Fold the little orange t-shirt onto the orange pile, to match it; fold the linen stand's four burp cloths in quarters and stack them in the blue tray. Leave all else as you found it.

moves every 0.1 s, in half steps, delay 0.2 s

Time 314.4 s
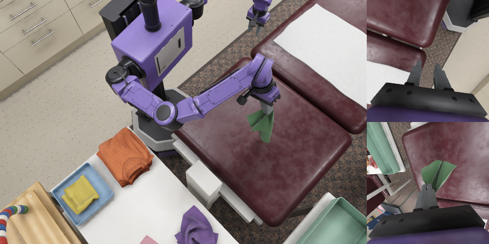C567 R572737356532591476438540568002e482723346 L580780486500600499420500560032e536738557

hold
hold
hold
hold
hold
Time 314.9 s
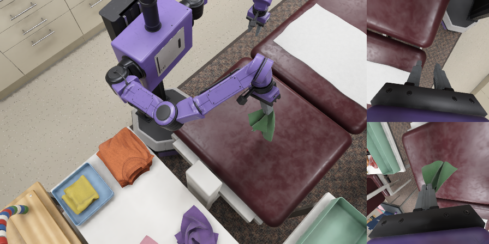C567 R572737356532591476438540568002e482723346 L580780486500600499420500560032e536738557

hold
hold
hold
hold
hold
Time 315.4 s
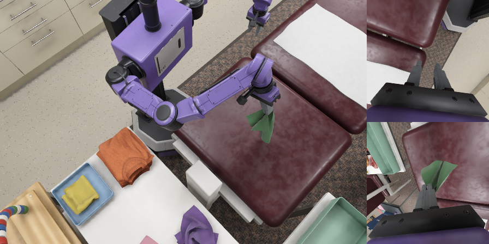C567 R572737356532591476438540568002e482723346 L580780486500600499420500560032e536738557

hold
hold
hold
hold
hold
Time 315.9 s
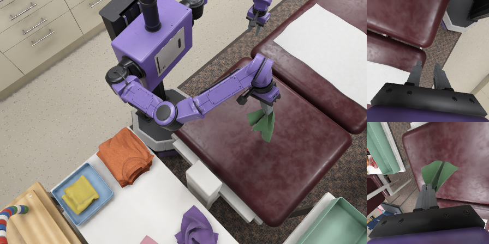C567 R572737356532591476438540568002e482723346 L580780486500600499420500560032e536738557

hold
hold
hold
hold
hold
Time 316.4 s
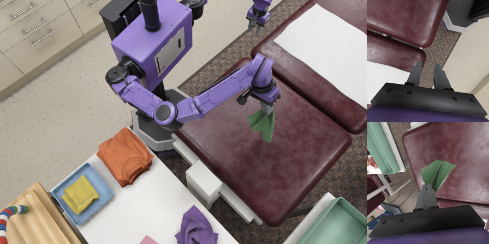C567 R572737356532591476438540568002e482723346 L580780486500600499420500560032e536738557

hold
hold
hold
hold
hold
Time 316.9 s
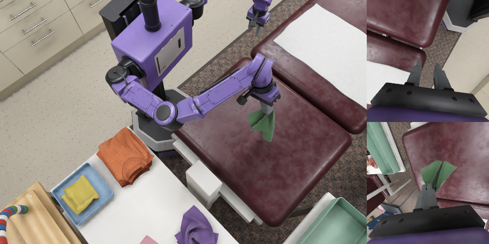C567 R572737356532591476438540568002e482723346 L580780486500600499420500560032e536738557

hold
hold
hold
hold
hold
